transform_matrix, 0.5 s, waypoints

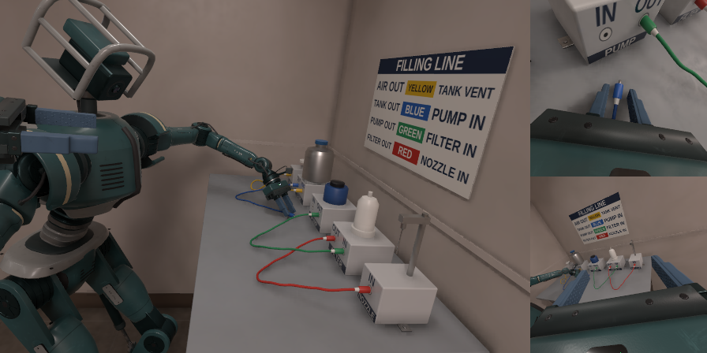R 300 -363 405, 80 60 -7, 59 -80 -8, 110. L 545 408 20, 62 -34 -71, -47 -88 1, 33. Base. Camera 600 -752 495, -13 95 -29, 98 17 10
right matrix: 0.104 0.594 0.797 0.300 -0.022 -0.800 0.599 -0.363 0.994 -0.080 -0.070 0.405; gripper: 0.110
left matrix: 0.629 -0.469 0.620 0.545 -0.328 -0.883 -0.335 0.408 0.705 0.007 -0.709 0.020; gripper: 0.033
base: 0.000 0.000 0.000

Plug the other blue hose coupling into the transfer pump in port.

left matrix: 0.628 -0.469 0.621 0.546 -0.329 -0.883 -0.334 0.407 0.705 0.005 -0.709 0.016; gripper: 0.000
